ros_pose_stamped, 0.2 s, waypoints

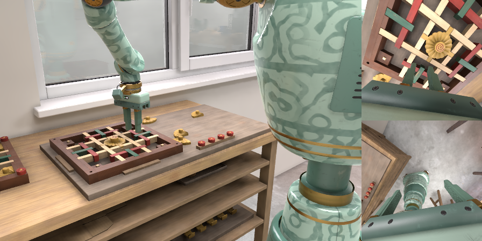R 346 -167 304, 0 0 -100, 0 -100 0, 110. L 254 528 81, 0 0 -100, 52 86 0, 30. Base. Camera -698 349 438, 94 2 -33, 2 -100 -1
right_pose: {position: {x: 0.3461, y: -0.1666, z: 0.3041}, orientation: {x: 1.000, y: 0.000, z: -0.001, w: 0.002}}
right_gripper: {position: 0.1100}
left_pose: {position: {x: 0.2539, y: 0.5283, z: 0.0814}, orientation: {x: 0.268, y: 0.963, z: 0.001, w: 0.002}}
left_gripper: {position: 0.0299}
base: {forward: 0.0000, left: 0.0000, turn_left: 0.000}

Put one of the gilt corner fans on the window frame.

right_pose: {position: {x: 0.3460, y: -0.1664, z: 0.3039}, orientation: {x: 1.000, y: 0.000, z: 0.000, w: 0.000}}
left_pose: {position: {x: 0.3122, y: 0.4316, z: 0.0818}, orientation: {x: 0.280, y: 0.960, z: -0.001, w: -0.003}}
base: {forward: 0.0001, left: 0.0000, turn_left: -0.001}
